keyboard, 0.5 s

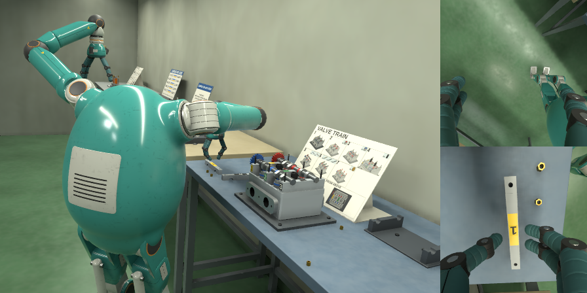R 6 478 1707, 0 100 0, -92 0 -40, 30, tips 0 -24 145, 12 23 146, -12 23 147. L -553 145 1725, 0 100 0, 93 0 -36, 126, tips 0 75 145, 12 -74 147, -12 -74 147. Base. Camera 1400, 2 24 97, 100 -7 0

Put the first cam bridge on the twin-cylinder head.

R> d1 f5 w1 x1
